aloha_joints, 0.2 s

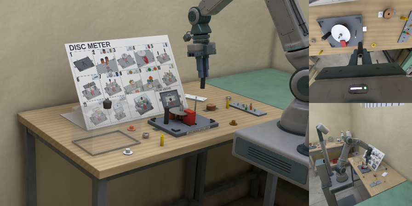R joints -27 23 -24 108 11 64 -2, 477 63 190, -21 0 -98, 0 -100 0, 16. Torso joints 556. Base. Camera -737 1322 631, 73 -61 -31, -63 -78 5
[-0.474, 0.393, -0.420, 1.880, 0.187, 1.120, -0.032, 0.15, 0.556, 0.000, 0.000, 0.000]

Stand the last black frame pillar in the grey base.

[-0.483, 0.448, -0.398, 1.850, 0.209, 1.098, -0.019, 0.11, 0.556, 0.000, 0.000, 0.000]
